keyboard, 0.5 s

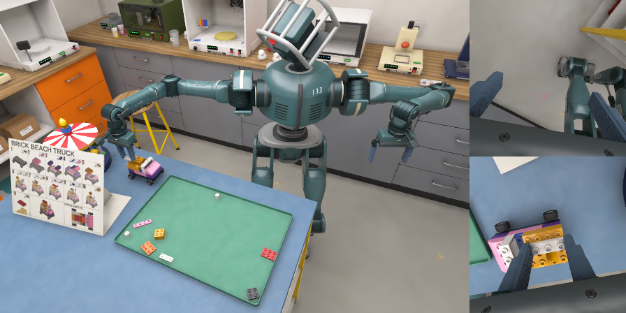R -479 786 929, 0 100 -1, -91 0 42, 40. L 529 758 829, 1 100 -1, -100 1 8, 110. Base. Camera 906, -3 66 75, 100 5 0

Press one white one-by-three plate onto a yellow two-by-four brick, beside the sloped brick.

R> a3 f11 s5 q1 x11
